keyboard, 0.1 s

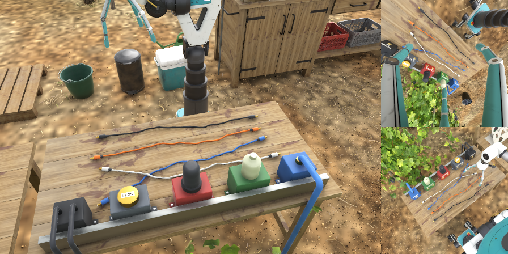R -203 443 921, 17 98 -5, 91 -14 39, 175, tips 0 -96 200, 83 48 200, -83 48 200. Base. Camera 1705, -1 69 72, 100 1 0

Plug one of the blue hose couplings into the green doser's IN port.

> a9 f8 s2 k1 q3 l3
